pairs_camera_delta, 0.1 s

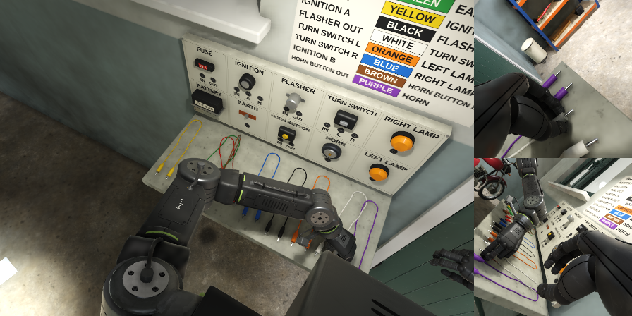R 444 236 670, -26 11 96, -64 -76 -9, 21, tips 13 23 105, 20 56 106, 5 56 105, -8 34 56, -18 33 50. L 267 267 843, 1 54 84, -83 -47 31, 9, tips 13 -28 105, 20 -49 106, 5 -50 106, -8 -34 55, -18 -33 50. Base. Camera 868, -1 -54 -84

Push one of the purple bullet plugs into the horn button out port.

R: position x=+0 y=+0 z=+0 grip=-1 thumb thumb_x=+0 thumb_y=+0 thumb_z=+0 index index_x=+0 index_y=+0 index_z=+0 middle middle_x=+0 middle_y=+0 middle_z=+0 ring ring_x=+0 ring_y=+0 ring_z=+0 little little_x=+0 little_y=+0 little_z=+0 | L: position x=-1 y=+0 z=-1 grip=-9 thumb thumb_x=+1 thumb_y=-15 thumb_z=-6 index index_x=-1 index_y=+5 index_z=-3 middle middle_x=+0 middle_y=+7 middle_z=-3 ring ring_x=+0 ring_y=+0 ring_z=-2 little little_x=+0 little_y=+0 little_z=-2 | base forward=+0 left=+0 turn_left=+0.0
